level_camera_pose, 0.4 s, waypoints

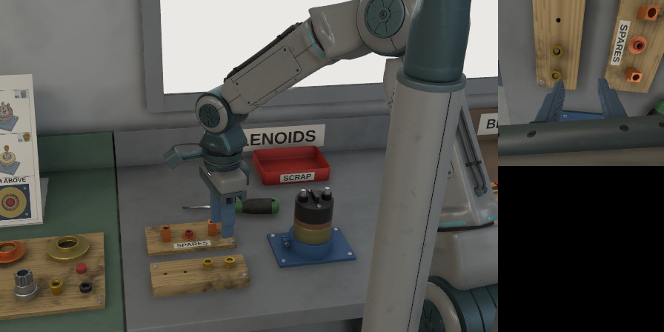R -32 640 987, 0 100 0, -39 0 92, 42. Base. Camera 730, 1 47 88, 100 -3 0
R492660497500600500461500592042 B500500500

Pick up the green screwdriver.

R509658531500600501490499600047
